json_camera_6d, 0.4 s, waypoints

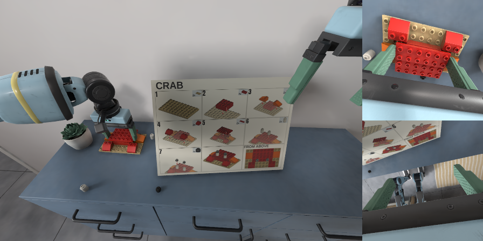R 256 -42 238, 0 73 68, 100 3 -3, 110. L -229 60 517, 0 72 69, -100 -6 6, 95. Base. Camera 437, 0 -73 -68
{"right": {"position": [0.256, -0.042, 0.238], "rotation": [0.048, -0.681, 0.731, 0.999, 0.033, -0.035], "gripper": 0.110}, "left": {"position": [-0.229, 0.060, 0.517], "rotation": [-0.087, 0.686, -0.722, -0.996, -0.062, 0.062], "gripper": 0.095}, "base": [0.000, 0.000, 0.000]}

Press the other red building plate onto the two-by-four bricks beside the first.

{"right": {"position": [0.256, -0.043, 0.239], "rotation": [0.048, -0.680, 0.732, 0.999, 0.033, -0.035], "gripper": 0.110}, "left": {"position": [-0.229, 0.071, 0.527], "rotation": [-0.087, 0.683, -0.725, -0.996, -0.062, 0.062], "gripper": 0.082}, "base": [0.000, 0.000, 0.000]}
